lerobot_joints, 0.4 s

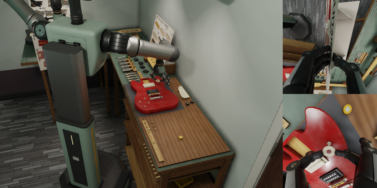R joints 60 51 -75 82 -78 -17 -154, 529 -355 77, 1 0 -100, 0 -100 0, 27, tips 0 -25 129, 23 83 143, 0 19 131, -23 91 139. L joints 158 63 -147 119 -84 21 -3, 433 413 401, 6 5 -100, 72 69 8, 0, tips 0 9 144, 23 -6 146, 0 -6 146, -23 -6 146. Torso joints 870. Base. Camera -1059 -747 1122, 77 26 -59, 33 -94 2
{"right_j1.pos": 59.8, "right_j2.pos": 51.1, "right_j3.pos": -74.9, "right_j4.pos": 82.0, "right_j5.pos": -77.7, "right_j6.pos": -17.1, "right_j7.pos": -153.6, "right_grip.pos": 21, "right_thumb_x.pos": 0.0, "right_thumb_y.pos": -25.4, "right_thumb_z.pos": 129.0, "right_index_x.pos": 23.0, "right_index_y.pos": 83.3, "right_index_z.pos": 142.7, "right_middle_x.pos": 0.0, "right_middle_y.pos": 19.4, "right_middle_z.pos": 131.1, "right_ring_x.pos": -23.0, "right_ring_y.pos": 91.3, "right_ring_z.pos": 138.5, "left_j1.pos": 157.6, "left_j2.pos": 62.8, "left_j3.pos": -146.7, "left_j4.pos": 118.6, "left_j5.pos": -84.1, "left_j6.pos": 21.3, "left_j7.pos": -2.8, "left_grip.pos": 0, "left_thumb_x.pos": 0.0, "left_thumb_y.pos": 9.0, "left_thumb_z.pos": 143.7, "left_index_x.pos": 23.0, "left_index_y.pos": -6.3, "left_index_z.pos": 145.7, "left_middle_x.pos": 0.0, "left_middle_y.pos": -6.2, "left_middle_z.pos": 145.6, "left_ring_x.pos": -23.0, "left_ring_y.pos": -5.9, "left_ring_z.pos": 145.5, "t1.pos": 869.5, "forward.pos": 0.0, "left.pos": 0.0, "turn_left.pos": 0.0}

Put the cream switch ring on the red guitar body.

{"right_j1.pos": 59.9, "right_j2.pos": 50.5, "right_j3.pos": -75.0, "right_j4.pos": 80.5, "right_j5.pos": -77.4, "right_j6.pos": -17.0, "right_j7.pos": -154.4, "right_grip.pos": 10, "right_thumb_x.pos": 0.0, "right_thumb_y.pos": -21.4, "right_thumb_z.pos": 127.2, "right_index_x.pos": 23.0, "right_index_y.pos": 83.0, "right_index_z.pos": 142.8, "right_middle_x.pos": 0.0, "right_middle_y.pos": 14.1, "right_middle_z.pos": 128.6, "right_ring_x.pos": -23.0, "right_ring_y.pos": 90.7, "right_ring_z.pos": 139.2, "left_j1.pos": 157.7, "left_j2.pos": 62.7, "left_j3.pos": -146.6, "left_j4.pos": 118.7, "left_j5.pos": -84.1, "left_j6.pos": 21.3, "left_j7.pos": -2.8, "left_grip.pos": 0, "left_thumb_x.pos": 0.0, "left_thumb_y.pos": -12.7, "left_thumb_z.pos": 130.9, "left_index_x.pos": 23.0, "left_index_y.pos": 7.0, "left_index_z.pos": 138.7, "left_middle_x.pos": 0.0, "left_middle_y.pos": 6.9, "left_middle_z.pos": 138.7, "left_ring_x.pos": -23.0, "left_ring_y.pos": 9.0, "left_ring_z.pos": 137.6, "t1.pos": 869.6, "forward.pos": -0.1, "left.pos": 0.0, "turn_left.pos": 0.0}
